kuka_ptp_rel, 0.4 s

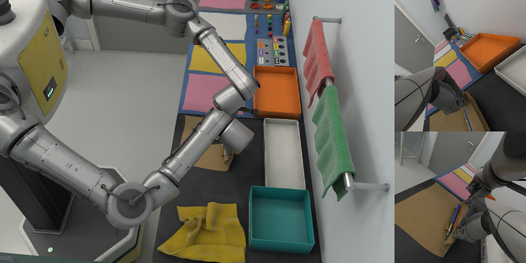R joints 55 32 -55 88 83 -62 -34, 657 -21 61, 1 2 -100, 4 100 2, 0, tips 17 42 136, 18 56 136, 7 48 68, -11 47 60. L joints 76 24 -80 62 -120 106 -40, 660 117 61, 1 2 -100, -4 -100 -2, 0, tips 18 -45 133, 18 -60 134, 7 -48 68, -11 -47 61. Torso joints 703. Base. Camera 608 -766 1036, -5 64 -77, 100 7 0

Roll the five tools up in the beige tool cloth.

R: PTP_REL {A1 -1.69, A2 0.49, A3 -0.66, A4 2.31, A5 -1.42, A6 0.78, A7 1.44}
L: PTP_REL {A1 0.29, A2 0.55, A3 -3.46, A4 2.51, A5 2.75, A6 -1.59, A7 3.26}
L: GRIP(0.5)
